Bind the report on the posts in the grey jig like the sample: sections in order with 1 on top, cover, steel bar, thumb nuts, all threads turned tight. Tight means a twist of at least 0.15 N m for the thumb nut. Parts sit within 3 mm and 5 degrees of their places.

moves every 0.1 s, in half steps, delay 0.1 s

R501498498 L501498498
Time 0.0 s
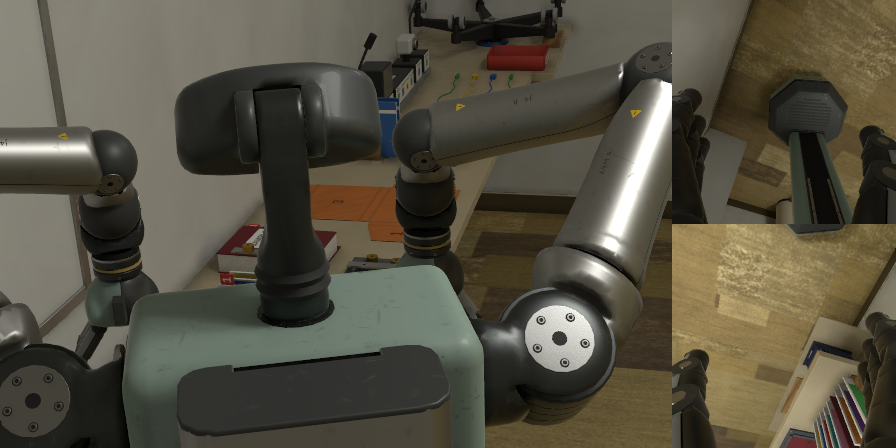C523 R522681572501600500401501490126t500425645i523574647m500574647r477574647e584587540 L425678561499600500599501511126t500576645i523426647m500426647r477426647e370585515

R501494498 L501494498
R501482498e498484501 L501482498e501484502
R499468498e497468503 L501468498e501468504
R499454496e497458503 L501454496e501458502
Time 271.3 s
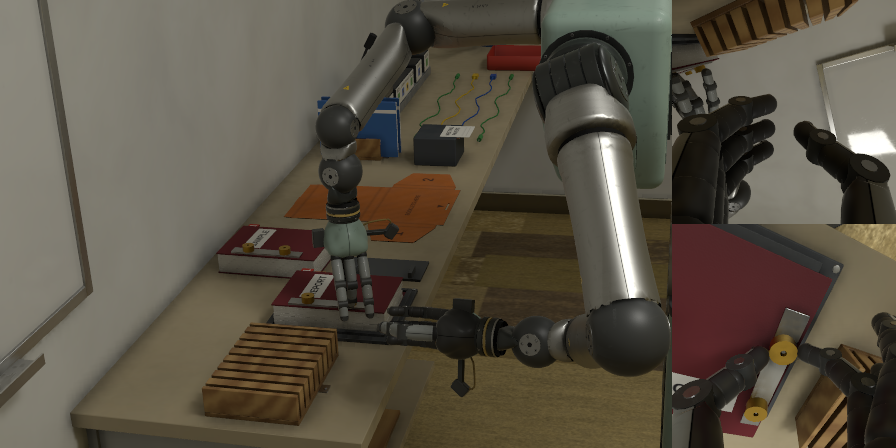C523 R494721704501600495521495402023t500478644i523578645m500519646r477583643e531614759 L510704639411506545456466417015t500518644i523485646m500485646r477485646e578663543

hold
Rt500501500
R502498501500500500500
Rt500498501i500512494m500501501r500512492
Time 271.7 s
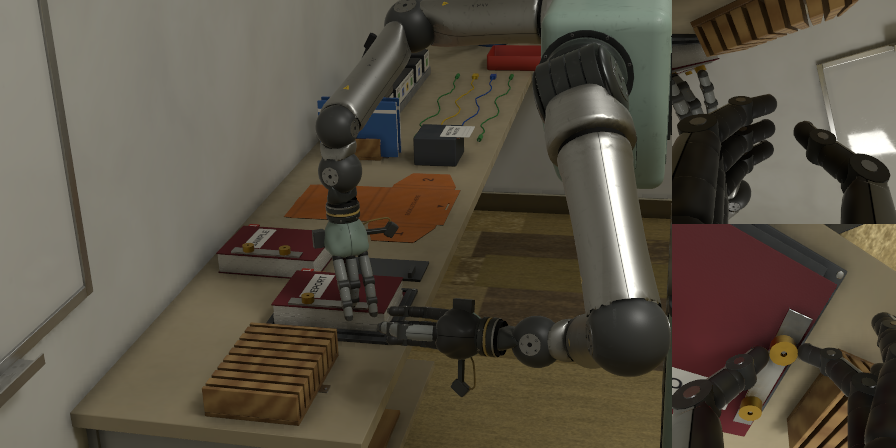C523 R495721704501600495524495403023t500478644i523578645m500519646r477583643e531613759 L510704639411506545456466417015t500518644i523485646m500485646r477485646e578663543

Rt500501501i500525484m500498501r500519487
Rt500503501m500497501
Rm500495500
Rt500502500m500495500
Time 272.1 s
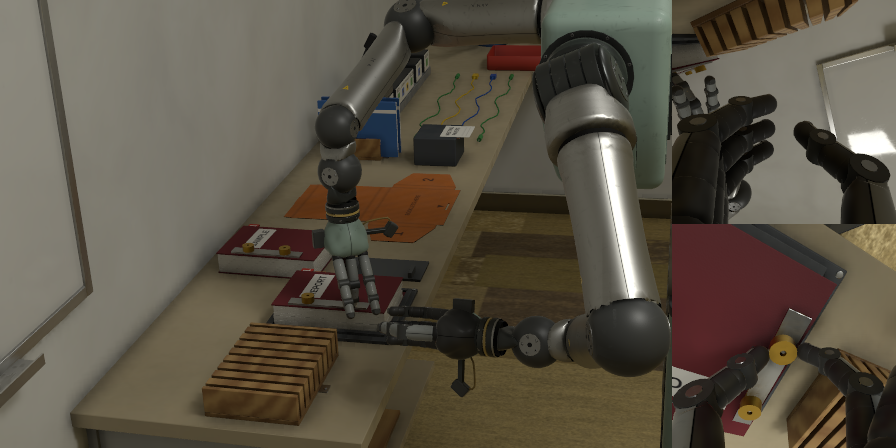C523 R494721704501600495524495403022t500479645i523599632m500518647r477601631e531613759 L510704639411506545456466417015t500518644i523485646m500485646r477485646e578663543

Rt500508497i500501499m500486494
Rt500519491i500497502m500470484r500497502
Rt500529484i500494505m500458471r500494505
R503500503t500529484i500494505m500458472r500493505
Rt500529485i500494505m500458472r500494505
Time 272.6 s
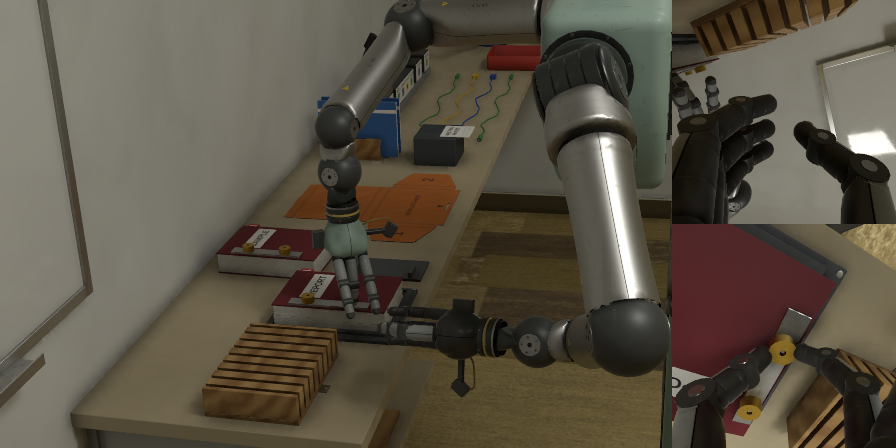C523 R494721703501600495524495403017t500481644i523599632m500515646r477599632e531613759 L510704639411506545456466417015t500518644i523485646m500485646r477485646e578663543

Ri500494505r500494505
R506496502500514500500i500493505r500493504
R506496502500534500500i500493504r500493504
R506498502500546500500i500496503r500495503
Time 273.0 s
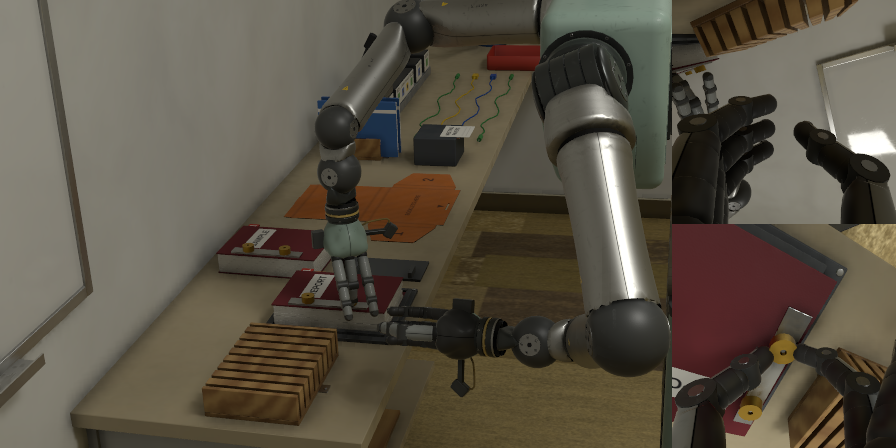C523 R494722704501600495521495402015t500482643i523593638m500515646r477592638e531613759 L510704639411506545456466417015t500518644i523485646m500485646r477485646e578663543

R506498502500550500500i500496503r500493504
R506496502499552498500i500495503r500493504
R506496502499550498500i500499501
R506498500500548500500i500502499r500495502e505508506
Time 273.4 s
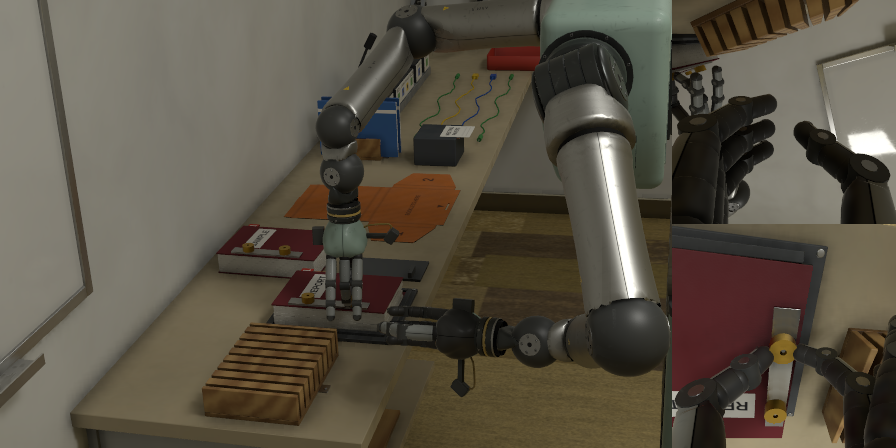C523 R494722704499600495485495401015t500482643i523587641m500515646r477584642e533617761 L510704639411506545456466417015t500518644i523485646m500485646r477485646e578663543

R506496500500548500500i500501499
R506496500500550500500i500501499r500496501
R504498499500552500500
R505498497498550499500
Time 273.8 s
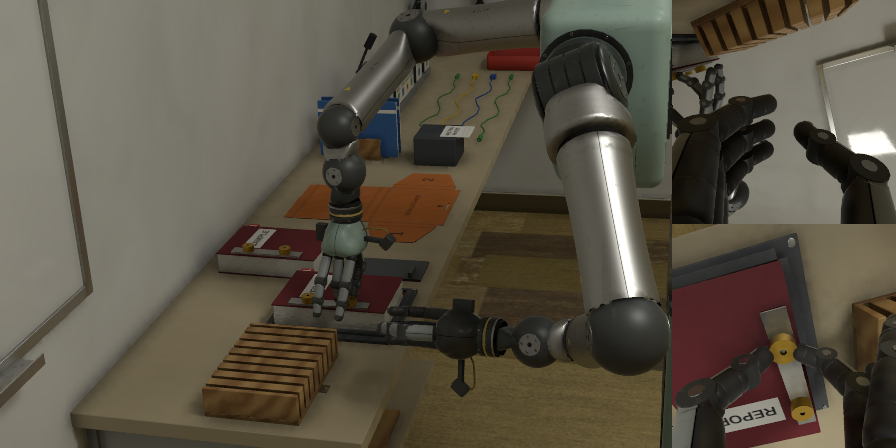C523 R494722704497600496451495413015t500482643i523585643m500515646r477579644e533619762 L510704639411506545456466417015t500518644i523485646m500485646r477485646e578663543

R505496497499550498500t500526488m500461476
Rt500512496i500502499m500480492
R505498497500502500500t500499500i500501500m500499500
R505498497499478502500m500501500
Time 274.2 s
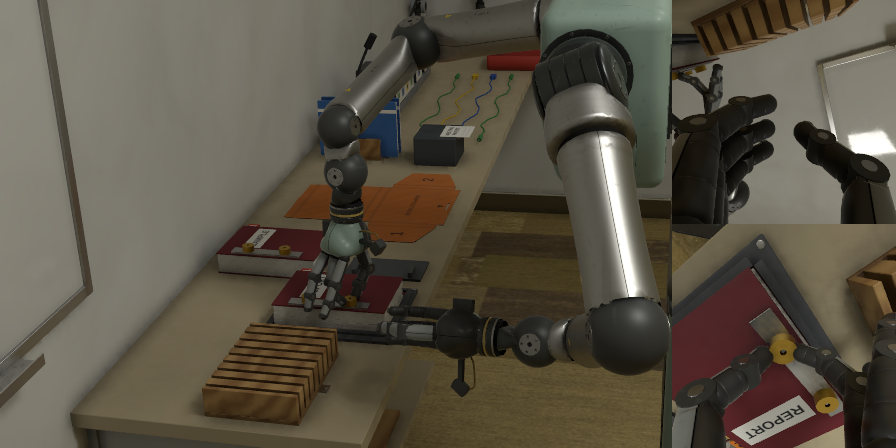C523 R494722704496600497427495432016t500482644i523583644m500515646r477577645e534622762 L510704639411506545456466417015t500518644i523485646m500485646r477485646e578663543

R504498499500462500500e495484496
R502498499500434500500t500500499m500500499
R501498498500404500500t500499501i500507496r500515493
R502498501499392502500t500512496i500515489m500480492r500522487
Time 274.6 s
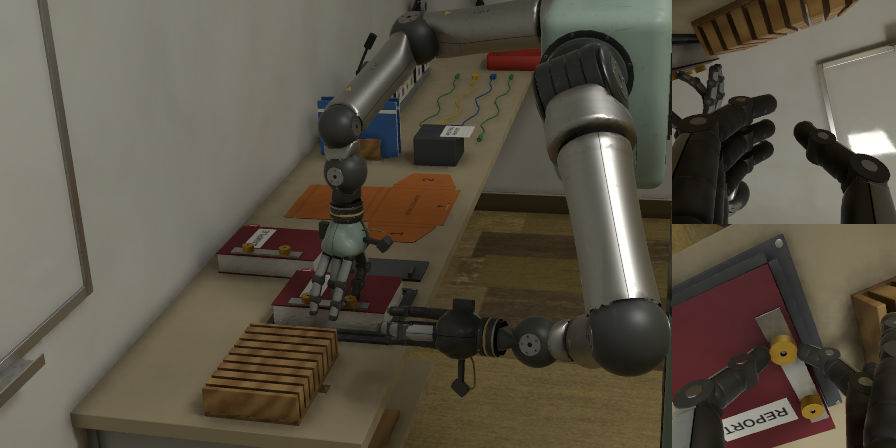C523 R495722704497600496450495413021t500479644i523584643m500518646r477577645e533619762 L510704639411506545456466417015t500518644i523485646m500485646r477485646e578663543

R502498501499392502500t500523490i500511492m500465481r500515492e487468482
R502498501500424500500t500530485i500504497m500458473r500499500
R501498502500464500500t500525488i500494504m500463478
R501498502499494502500t500522490m500467482r500493504
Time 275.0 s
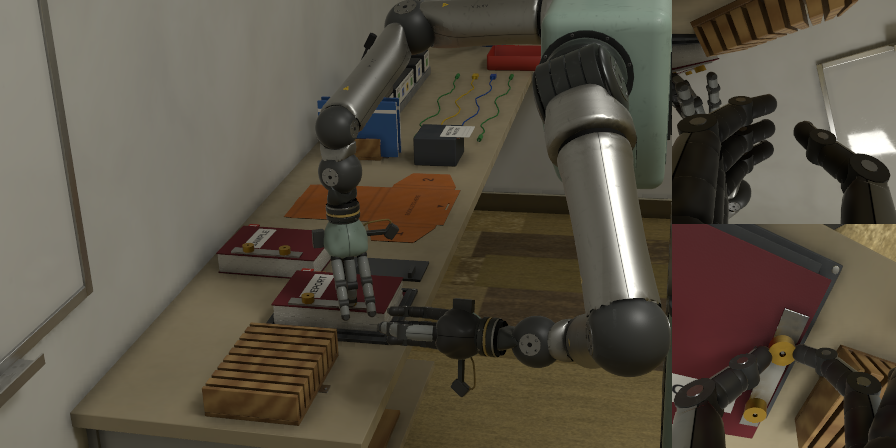C523 R495722703501600495520495402016t500481644i523595635m500515645r477594636e531613759 L510704639411506545456466417015t500518644i523485646m500485646r477485646e578663543

R503498503499508502500t500525488i500493504m500463478r500493504
R503498503500524500500t500528486i500493504m500459474r500493504
R501498502501538498500i500494504m500459473r500493504
R501498502500544500500t500525488i500493504m500462477r500493503
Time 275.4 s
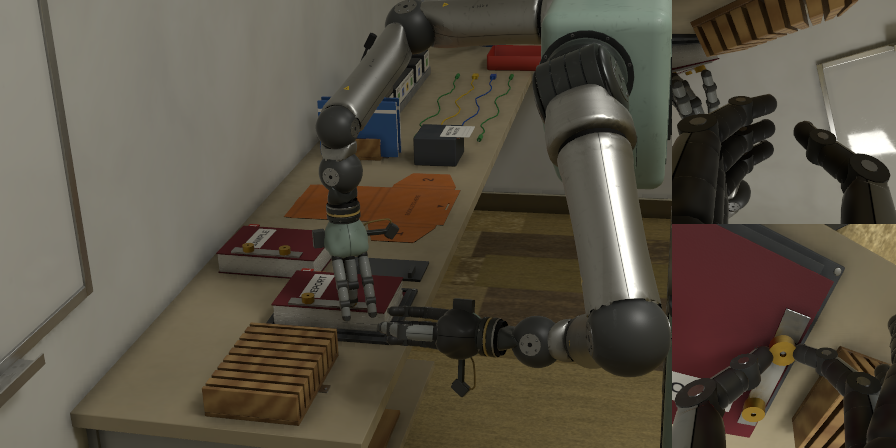C523 R495722704501600495515495401016t500482644i523586641m500515645r477585641e532614760 L510704639411506545456466417015t500518644i523485646m500485646r477485646e578663543

R504498501500546500500t500527486m500459474
R504498501500548500500i500499500m500459473r500497502
R502498501500546500500i500499500
R504498501500546500500i500499500e505506506
